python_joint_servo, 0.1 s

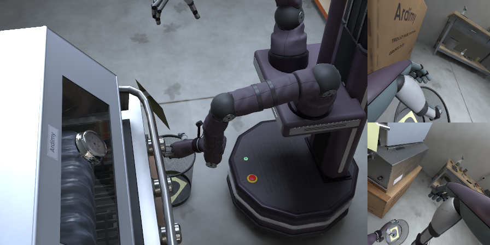R joints -43 10 1 98 -44 63 55, 533 -16 1124, 0 0 -100, 100 0 0, 114, tips 15 -24 137, 21 109 141, 4 109 141, -13 110 136, -28 111 118. L joints 6 89 -8 93 152 61 -119, 570 -57 467, 27 -82 -50, -93 -36 9, 69, tips 15 0 140, 21 -84 141, 4 -85 141, -13 -94 136, -27 -96 121. Torso joints 383. Camera 724 1385 2099, -10 -68 -73, -99 16 -1
right.servo_j([-0.750, 0.175, 0.025, 1.704, -0.769, 1.101, 0.961])
right.gripper.move(0.114)
right.move_thumb(0.015, -0.024, 0.137)
right.move_index(0.021, 0.109, 0.141)
right.move_middle(0.004, 0.109, 0.141)
right.move_ring(-0.013, 0.110, 0.136)
right.move_little(-0.028, 0.111, 0.118)
left.servo_j([0.097, 1.560, -0.148, 1.623, 2.649, 1.063, -2.075])
left.gripper.move(0.069)
left.move_thumb(0.015, 0.000, 0.140)
left.move_index(0.021, -0.084, 0.141)
left.move_middle(0.004, -0.085, 0.141)
left.move_ring(-0.013, -0.094, 0.136)
left.move_little(-0.027, -0.096, 0.121)
torso.move(0.383)

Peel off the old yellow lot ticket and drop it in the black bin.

left.servo_j([0.080, 1.409, -0.139, 1.809, 2.654, 1.090, -2.100])
left.gripper.move(0.070)
left.move_ring(-0.013, -0.085, 0.136)
left.move_little(-0.027, -0.090, 0.121)
